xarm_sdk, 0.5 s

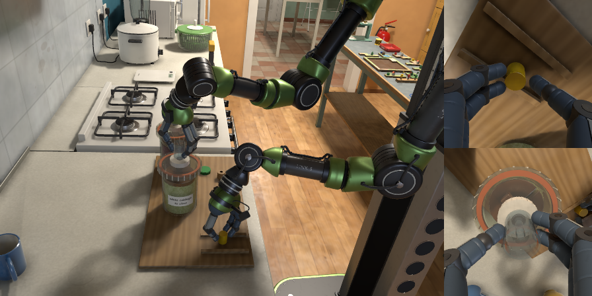R 640 -47 216, -4 3 -100, -82 57 5, 29, tips 0 -23 144, 12 23 147, -12 24 147. L 529 118 46, 0 0 -100, 87 49 0, 26, tips 0 22 145, 12 -21 146, -12 -21 146. Base. Camera 669 843 774, -14 -84 -53, -99 13 6
right.set_servo_cartesian([640.2, -47.2, 216.3, 177.1, 0.1, -124.9])
right.set_gripper_position(198)
right.move_thumb(0.0, -22.9, 143.9)
right.move_index(11.5, 23.4, 146.7)
right.move_middle(-11.5, 23.6, 146.8)
left.set_servo_cartesian([529.0, 117.7, 45.6, 180.0, -0.3, 119.3])
left.set_gripper_position(172)
left.move_thumb(0.0, 21.6, 145.2)
left.move_index(11.5, -21.2, 146.3)
left.move_middle(-11.5, -21.0, 146.3)
base.move(0.0, 0.0, 0.0)

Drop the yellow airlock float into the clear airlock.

right.set_servo_cartesian([639.7, -47.5, 217.4, 177.1, 0.1, -124.9])
right.set_gripper_position(296)
right.move_thumb(0.0, -30.5, 144.9)
right.move_index(11.5, 30.0, 146.6)
right.move_middle(-11.5, 30.3, 146.8)
left.set_servo_cartesian([528.7, 117.6, 45.5, 179.9, -0.3, 119.3])
left.set_gripper_position(99)
left.move_thumb(0.0, 19.1, 145.3)
left.move_index(11.5, -14.8, 146.3)
left.move_middle(-11.5, -13.7, 146.3)
base.move(-0.2, 0.0, 0.0)
